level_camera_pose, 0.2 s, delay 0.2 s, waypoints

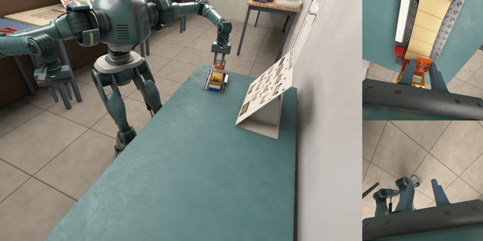R -439 481 656, 0 100 0, -91 0 -42, 38. L 258 546 1175, -1 100 0, -98 -1 18, 31. Base. Camera 632, 4 66 75, 100 -5 0
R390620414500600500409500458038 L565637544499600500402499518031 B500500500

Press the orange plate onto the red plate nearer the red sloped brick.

L569638548499600501403499525022 B499499500
